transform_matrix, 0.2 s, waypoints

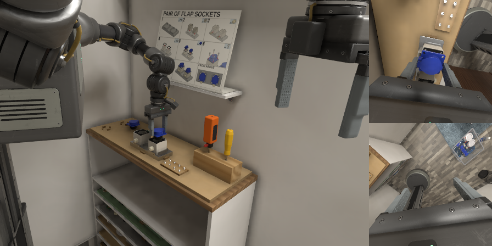R 442 -396 467, 0 0 -100, 0 -100 0, 110. L 410 366 132, 1 0 -100, -90 -43 -1, 59. Base. Camera 163 -661 570, 32 88 -35, 95 -32 5
right matrix: 1.000 0.000 -0.001 0.442 0.000 -1.000 0.000 -0.396 -0.001 0.000 -1.000 0.467; gripper: 0.110
left matrix: 0.427 -0.904 0.010 0.410 -0.904 -0.427 0.002 0.366 0.002 -0.010 -1.000 0.132; gripper: 0.059
base: 0.000 0.000 0.000

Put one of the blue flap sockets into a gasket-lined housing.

right matrix: 1.000 0.000 -0.001 0.441 0.000 -1.000 0.000 -0.396 -0.001 0.000 -1.000 0.467
left matrix: 0.447 -0.895 -0.001 0.409 -0.895 -0.447 0.001 0.366 -0.001 0.001 -1.000 0.129; gripper: 0.049
